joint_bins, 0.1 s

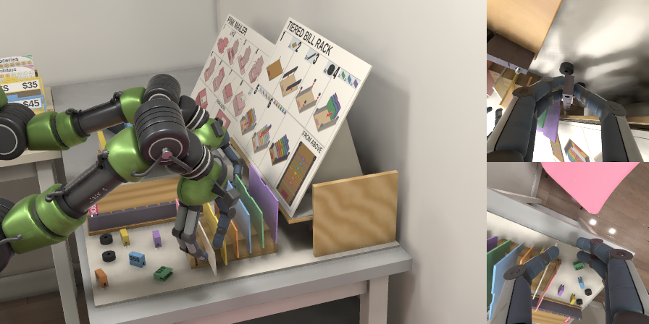R joints 22 17 110 30 -97 142, 558 -351 100, 0 0 -100, -88 -48 0, 26, tips 0 -22 145, 12 21 146, -12 21 146. L joints -21 24 85 -8 -61 -115, 679 -63 54, 21 -57 -79, 88 46 -10, 7, tips 0 13 144, 12 -11 146, -12 -11 146. Torso joints 556. Base. Camera 352 -1324 691, 25 88 -41, 95 -29 -5

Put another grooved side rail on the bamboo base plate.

128 128 128 128 128 128 52 128 128 128 128 128 128 128 128 128 127 128 127 125 128 128 0 128 128 128 128 128 128 128 128 128 128 128 128 128
